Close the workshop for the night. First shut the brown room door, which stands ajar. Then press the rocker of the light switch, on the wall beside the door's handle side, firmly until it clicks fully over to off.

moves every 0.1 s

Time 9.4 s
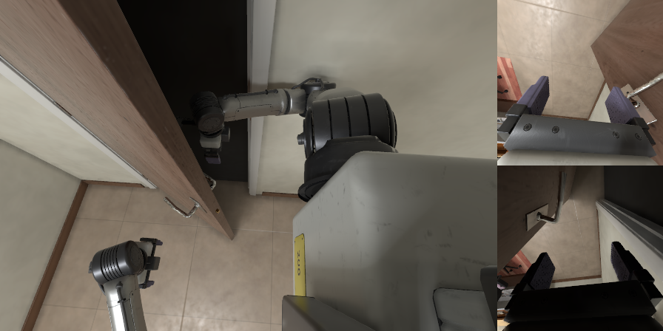C566 R476658334500600500507500600094e552630359 L431678249500600500507500600094e463636174

R500500500500500500460 L500500500500500500477
R499505499501502501460e501498502 L503498492503499499500
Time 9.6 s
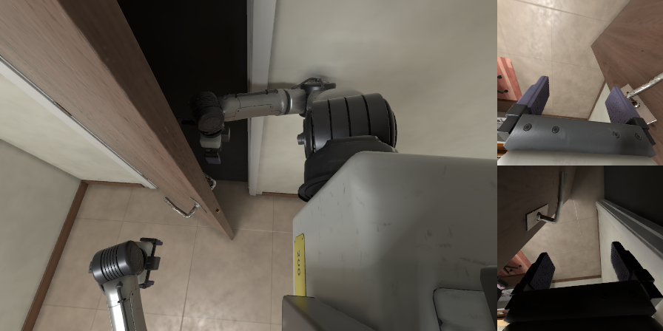C566 R476658334500600500507500600094e552630359 L431678249500600500507500600094e463636174

R497512498502505503460e503495504 L508495480507498498500
R497518497503508506500e506498500 L512492466511496497500
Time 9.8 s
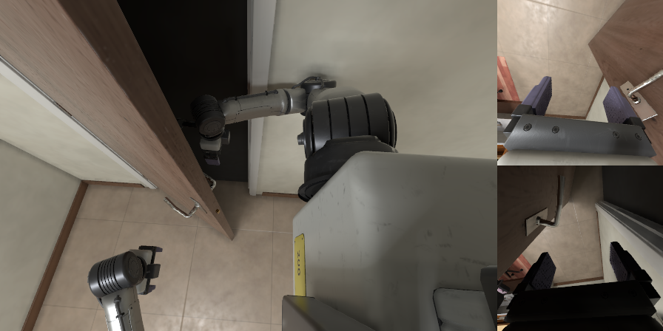C566 R475661334497600502512498599086e552629360 L433676244502600507505493600081e465638169

R496518498504511508460 L516491458514495496500
R496516500505514509460 L517491453515494497500
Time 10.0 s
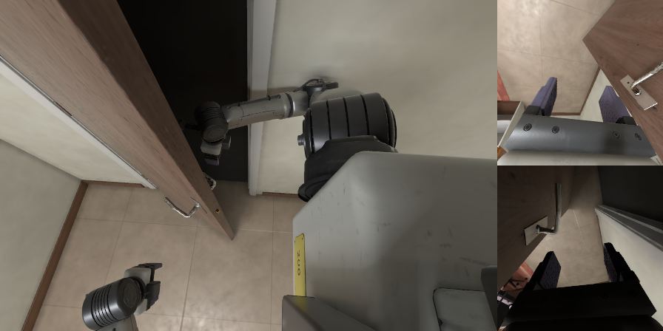C566 R474665334491599506520496598068e554630358 L437674235504598517501483598071e469640157

R496513502505515510460 L517491451516493498500
R497511503505514510460 L517491452515493499500
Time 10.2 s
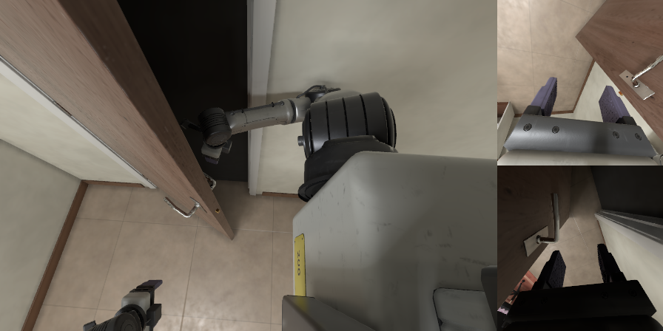C566 R473668334485598510531495595050e557632355 L440672225503596529495471596071e476641144

R497509504505514510460 L517492452514493500500
R497508505506514509460 L516492451514492501500
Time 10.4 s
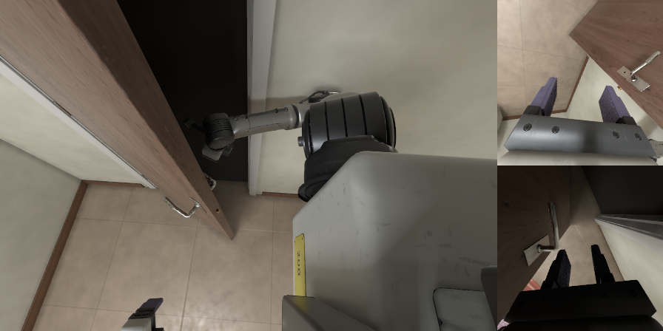C566 R473670335480597516541494591032e559635352 L444670215501592538491462592071e484640132

R497507506506514509463 L516492450514491501500
R497507507506514510500 L515492451513491502500
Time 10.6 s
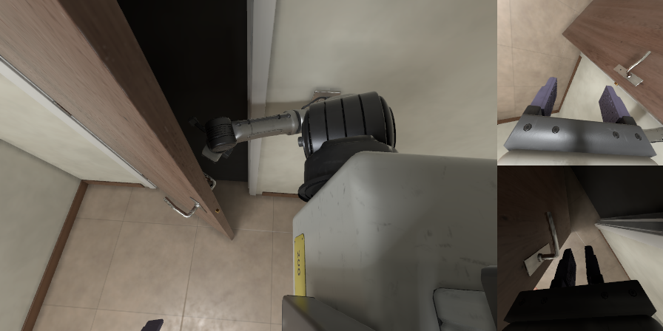C566 R472671336475594522551493586014e561637349 L447668204497588547485453587071e494637120

R497507508505514510500e511514477 L515492452513491503500
R497508508505514510500e509516473 L516493451512490504500
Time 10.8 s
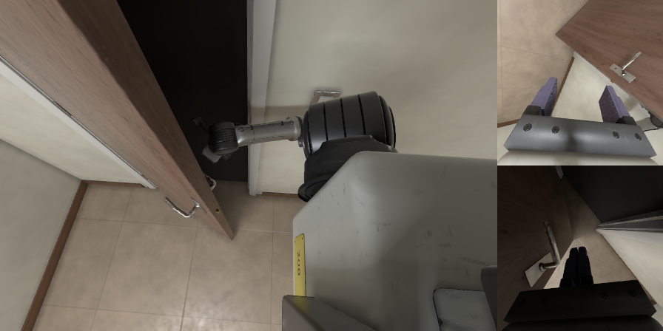C566 R472672338471592528560494580000e563640344 L450667194492583555481445581071e503632108

R496509508505515509500e507515474 L516493450512489505500e545452450
R496511508506515509500 L516492450512489505500
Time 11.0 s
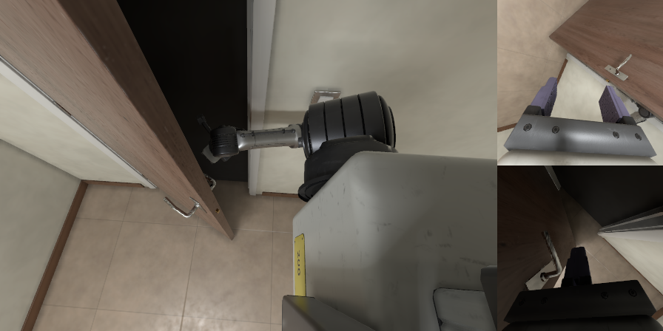C566 R471675340469588535568496573000e565643339 L454665184484578561477437574071e513622098

R495513508506514510500 L515491451512489506500
R495514507505512509500 L513492456510489506500
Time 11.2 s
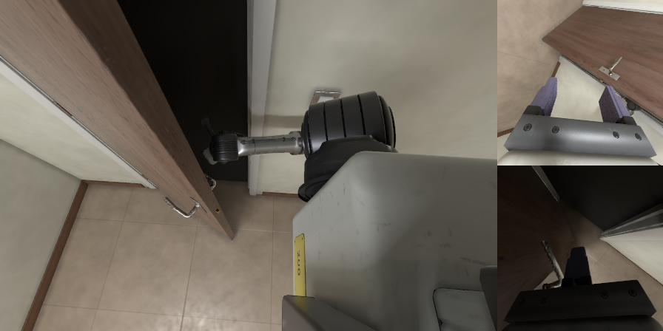C566 R470678342466585541575498566000e566646334 L457664173476572565474430567071e520609089

R496512506504510507500 L510493465507491505500
R496507505503506504500 L506495479505494503500
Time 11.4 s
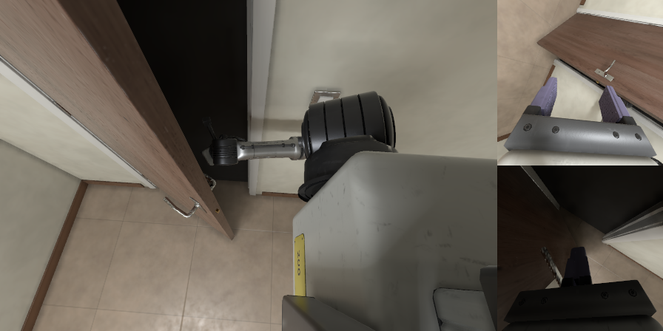C566 R469680343466582546580500560000e566648330 L459662167470568567472427562071e523596084

R498503502501503502500
L500500499
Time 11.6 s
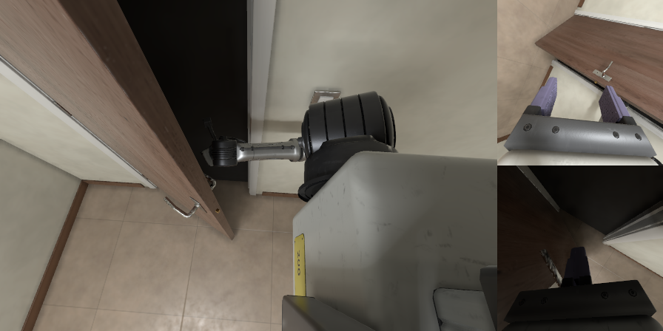C566 R469681343465581547581500559000e566648329 L459662166469567567472426561071e523592082

R500500501500500500500
R500500500
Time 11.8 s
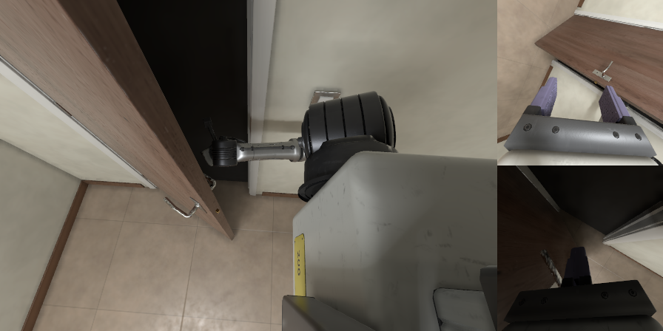C566 R469681343466582547580500559000e566648328 L459662166469567567472426561071e523592082

B500500497
B501500491
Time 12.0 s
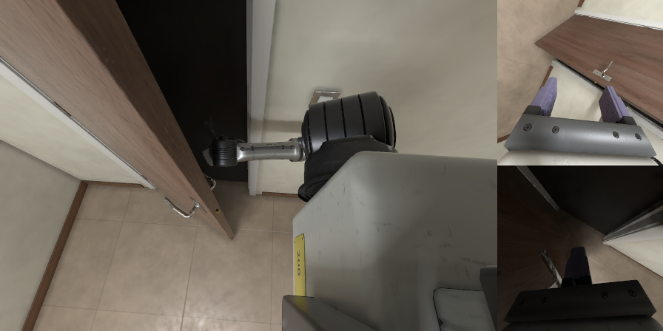C566 R469681343466582547580500559000e565648329 L459662166469567567472426561071e523592082

B502500481
B503500471
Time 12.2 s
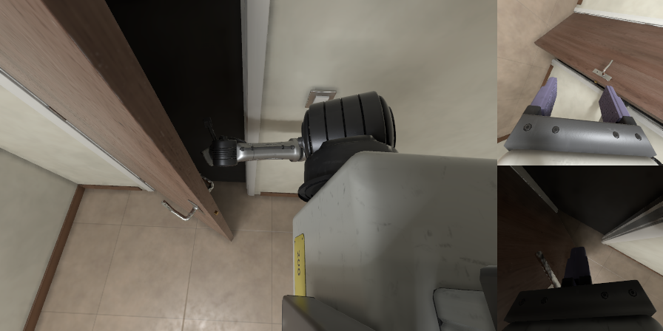C566 R469680343466582546580500559000e565648329 L459662166469567567472426561071e524592082

B503500460
B504500452
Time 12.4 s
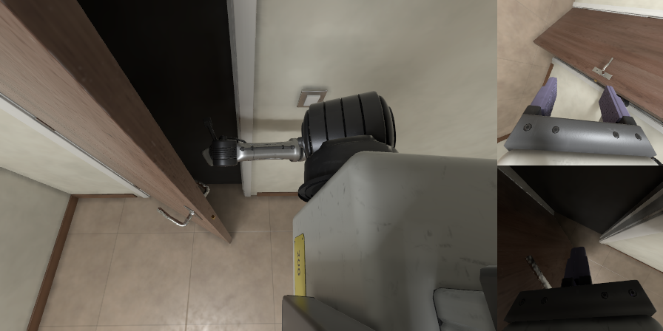C566 R469680343465582546580500559000e564648329 L459662166469567567472426561071e525592082

B505500444
B506501437
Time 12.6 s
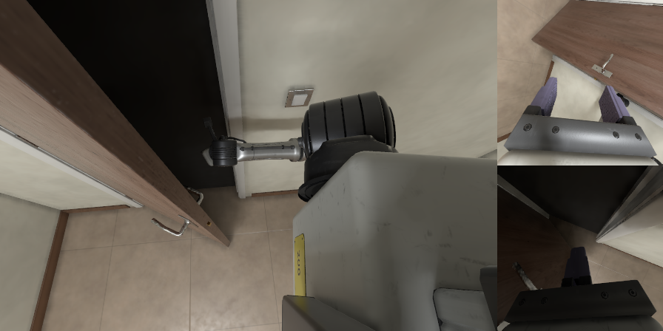C566 R469680343465582546580500559000e564648329 L459662166469567567472426561071e526592082

B506501431
B506501425
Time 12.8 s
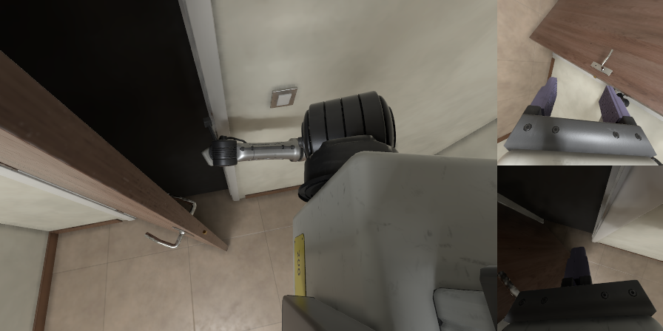C566 R469681343465582546580500559000e566648329 L459662166469567567472426561071e523592082

B507502421
B507503418
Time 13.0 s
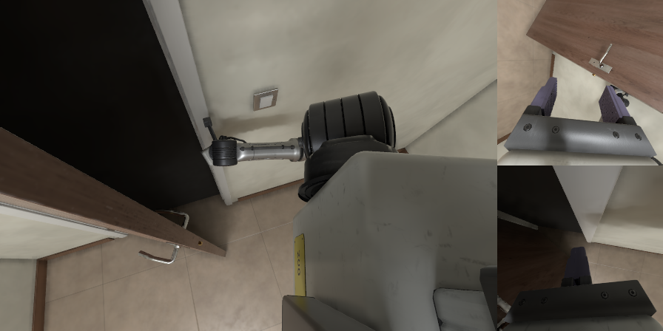C566 R469680343465582546580500559000e563648329 L459662166469567567472426561071e527592082

B507503416
B507503415
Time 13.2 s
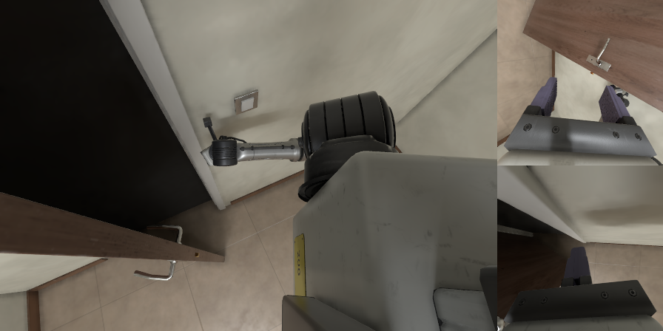C566 R469680343465582546580500560000e563648329 L459662166469567567472426561071e528592082

B507504416
B507504418
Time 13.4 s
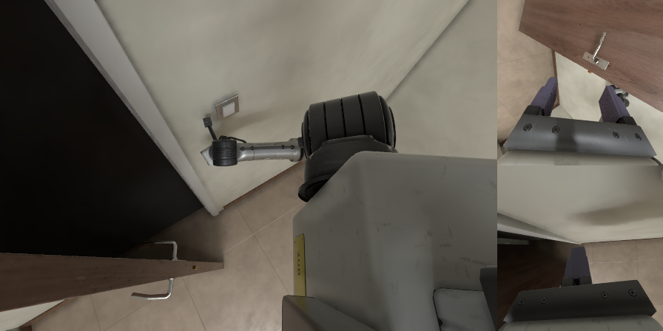C566 R469680343465582546580500560000e563648330 L459662166469567567472426561071e527592082

B506504421
B505505425
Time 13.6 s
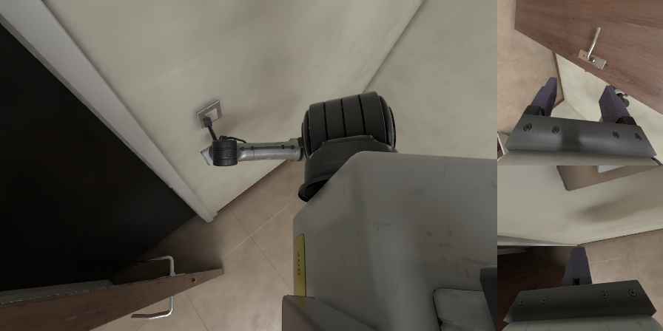C566 R468680343465582546580500560000e563648329 L459662166469567567472426561071e527592082

B505504431
B505504437
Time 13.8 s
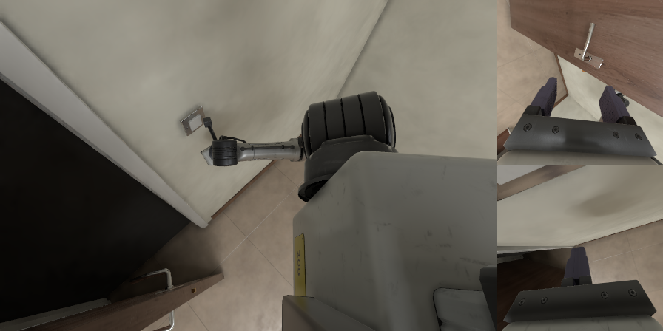C566 R469681343466582546580500560000e566648329 L459662166469567567472426561071e522592082

B503504444
B502503452
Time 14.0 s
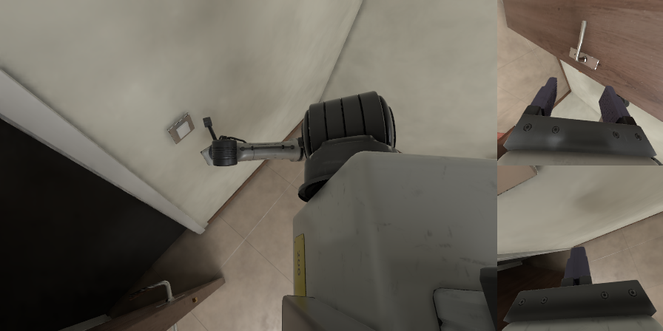C566 R469681343465582546580500560000e564648329 L459662166469567567472426561071e525592082

B502502462
B501502471
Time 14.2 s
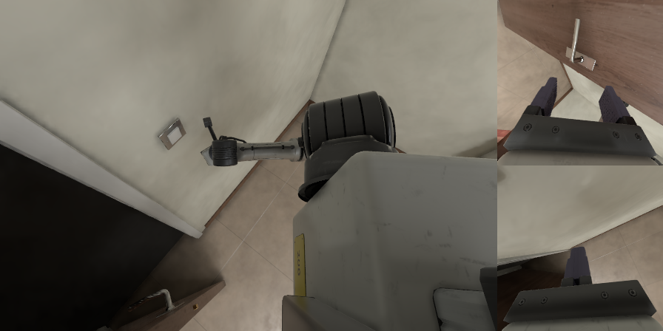C566 R469680343465581546580500560000e565648329 L459662166469567567472426561071e524592082

B501502480
B501501490
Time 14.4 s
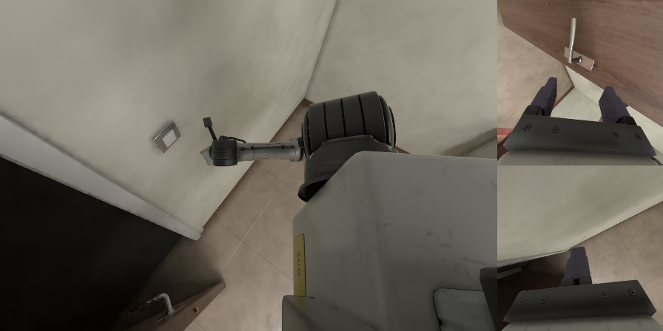C566 R469681343466582546580500559000e566648329 L459662166469567567472426561071e523592082

hold
hold
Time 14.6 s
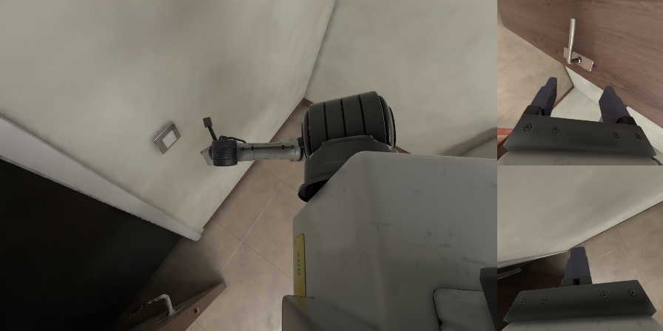C566 R469680343465582546580500559000e566648329 L459662166469567567472426561071e522592082

hold
hold
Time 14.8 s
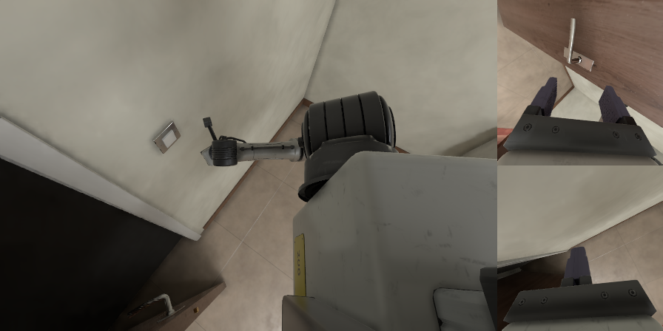C566 R469680343466582546580500559000e566648329 L459662166469567567472426561071e523592082

hold
hold
R500503500e500503500 L500503500e500503500
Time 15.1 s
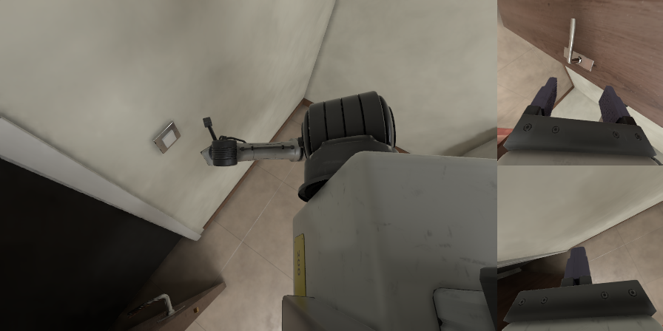C566 R469680343466582546580500559000e566648329 L459662166469567567472426561071e523592082

R500511500e500511500 L500511500e500511500
R500519500e500519500 L500519500e500519500
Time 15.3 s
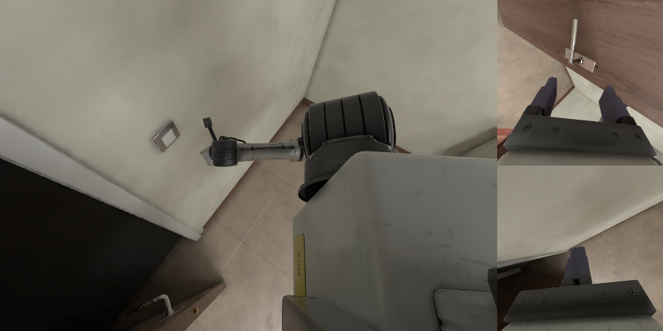C566 R469681343466582546580500559000e566647328 L459662166469567567472426561071e523591082

R500524500e500523499 L500524500e501524500
R500524500e500522499 L500524500e501525501
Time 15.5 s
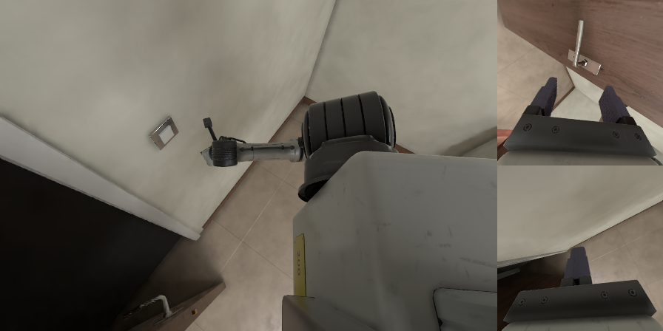C566 R469681343465582546580500559000e566647328 L459663166469567567472426561071e523591082

R500521500e500521500 L500522500e500522500
R500514500e500518501 L500514500e498514499
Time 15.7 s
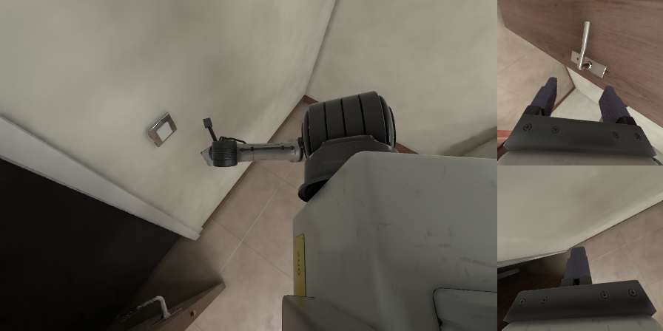C566 R469681343466582546580500559000e566647328 L459663166469567567472426561071e523592083

R500506500
hold
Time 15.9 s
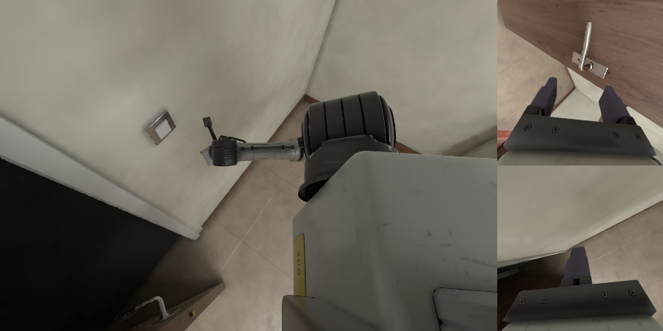C566 R469680343466582547580500559000e566648328 L459662166469567567472426561071e523592082

L500500500
hold
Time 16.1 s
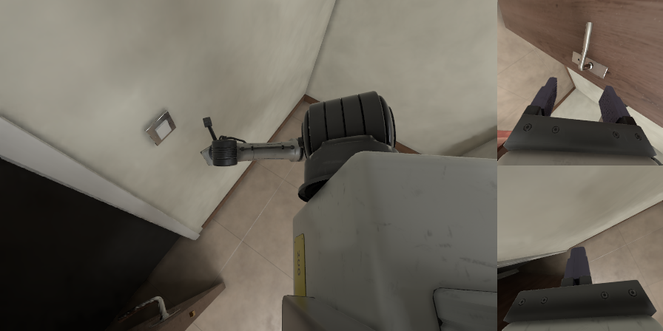C566 R469680343466582547580500559000e566648328 L459662166469567567472426561071e523592082

hold
L492507505500500500471
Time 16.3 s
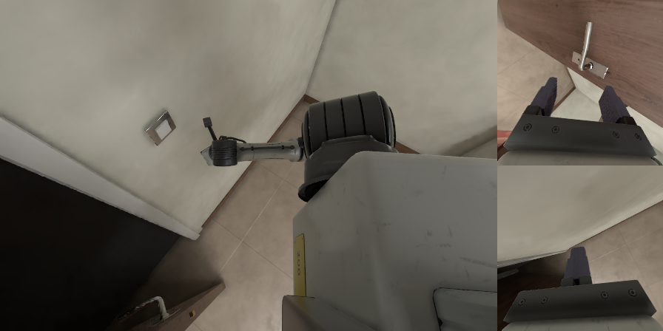C566 R469680343466582546580500559000e566648328 L459662166469567567472426561071e523592082

L482515510
L474522516
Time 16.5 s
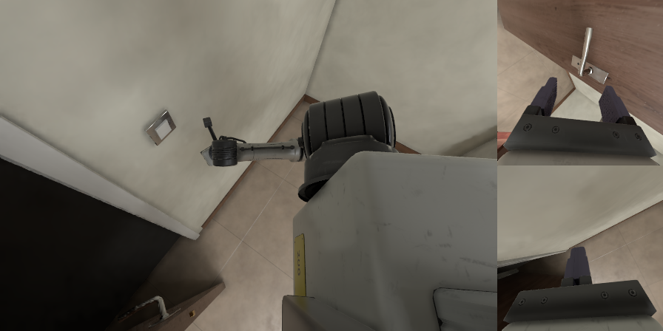C566 R469680343466582547580500559000e566648328 L454666168469567568472426561071e523600085

L470524517
L467525518
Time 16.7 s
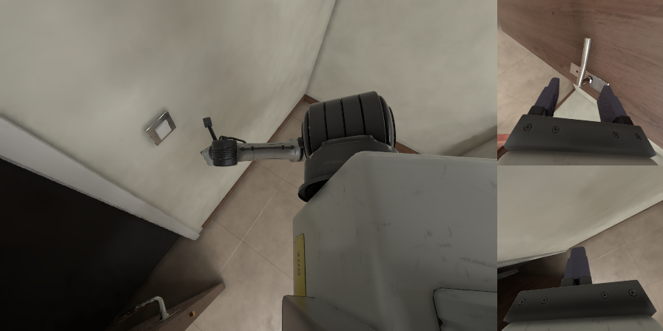C566 R469680343466582547580500559000e566648328 L448671172469567568472426561059e522611090

L467526518
L469527520
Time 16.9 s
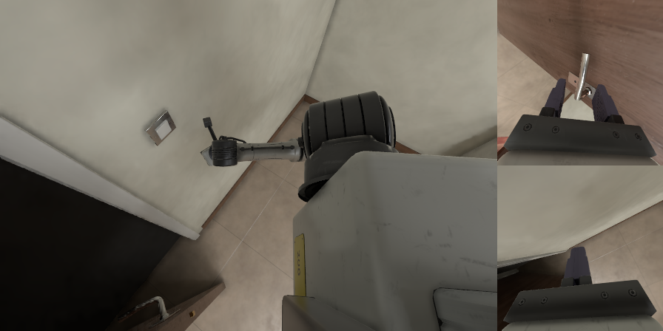C566 R469680343466582547580500559000e566648328 L441677176469567568472426561042e519621096

L473527521
L480523520
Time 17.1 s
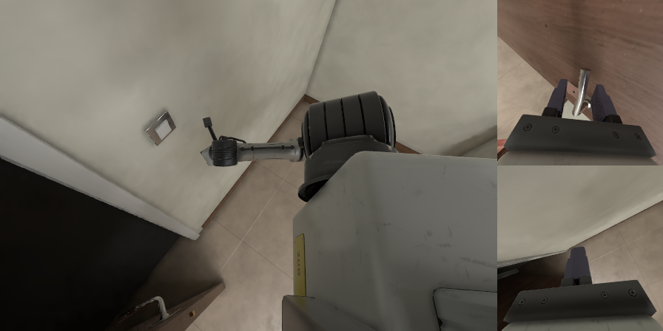C566 R469680343466582547580500559000e566648328 L435682181469567568472426561042e515628102

L487518517
L494512511
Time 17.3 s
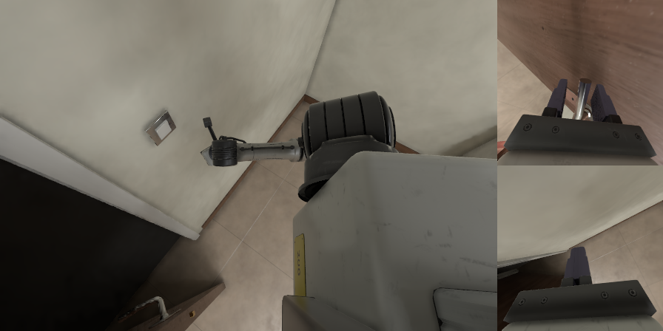C566 R469680343466582547580500559000e566648328 L433686184469567568472426561042e512633107

L497507506
L499504502
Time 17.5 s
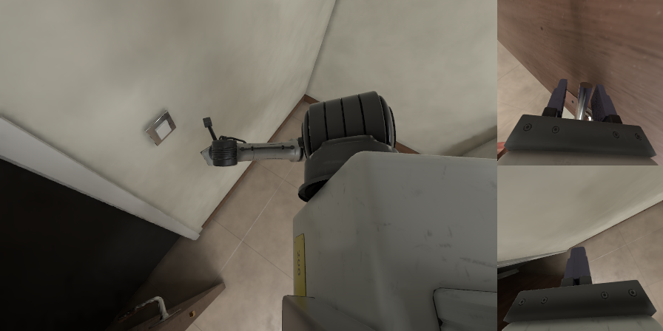C566 R469680343466582547580500559000e566648328 L433687185469567567472426561042e512634108

hold
L500500500
hold
L500500500500500500460
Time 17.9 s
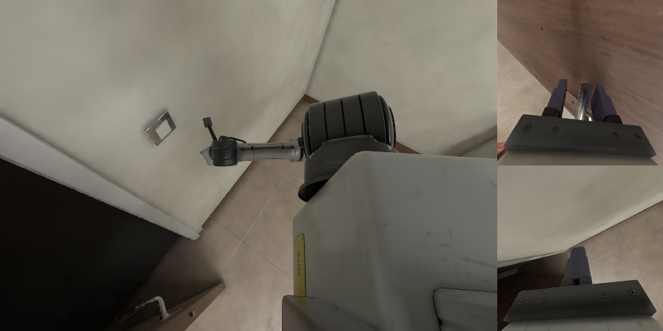C566 R469680343466582546580500559000e566648328 L433687185469567567472426561042e512634109

L500500500500500500460
L500500500500500500460
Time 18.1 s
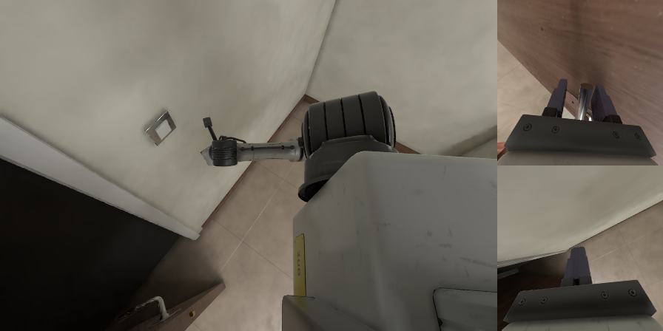C566 R469680343466582546580500559000e566648328 L433687185469567567472426561039e511634109

hold
L500500500500500500465
